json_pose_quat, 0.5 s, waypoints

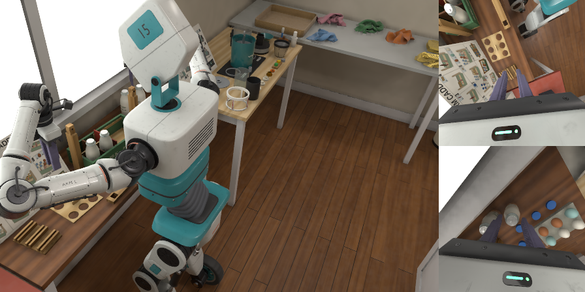R 545 -467 150, 0 0 -100, -76 -64 0, 54. L 310 290 323, 0 0 -100, -96 28 0, 26. Base. Camera -527 883 1184, 31 -70 -64, -89 -45 6
{"right": {"position": [0.545, -0.467, 0.150], "rotation": [0.000, 0.907, -0.421, 0.001], "gripper": 0.054}, "left": {"position": [0.310, 0.290, 0.323], "rotation": [0.001, -0.602, 0.799, 0.000], "gripper": 0.026}, "base": [0.000, 0.000, 0.000]}

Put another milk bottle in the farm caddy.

{"right": {"position": [0.545, -0.467, 0.149], "gripper": 0.000}}
